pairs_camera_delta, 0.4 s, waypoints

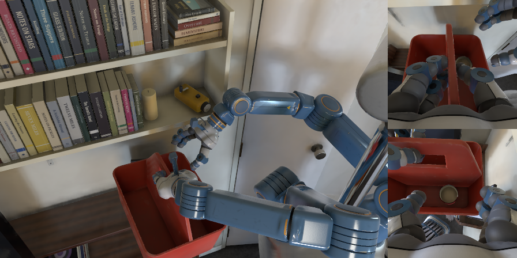R -20 72 1014, -69 71 16, -45 -59 67, 88, tips 0 -56 116, 15 54 118, -15 55 117. L -69 140 922, -34 -8 94, 91 -28 31, 2, tips 0 13 115, 16 -14 116, -15 -9 120. Camera 1182, 0 -72 -69

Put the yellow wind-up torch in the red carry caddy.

R: position x=+28 y=-76 z=-26 rotation rx=-1.6 ry=+6.2 rz=+11.3 grip=+2 thumb thumb_x=+0 thumb_y=-1 thumb_z=+0 index index_x=+0 index_y=+1 index_z=+0 middle middle_x=+0 middle_y=+1 middle_z=+0 | L: position x=+1 y=-1 z=-2 rotation rx=+0.3 ry=-0.2 rz=+0.1 grip=-2 thumb thumb_x=-1 thumb_y=-22 thumb_z=-20 index index_x=-2 index_y=+17 index_z=-12 middle middle_x=+5 middle_y=+17 middle_z=-11
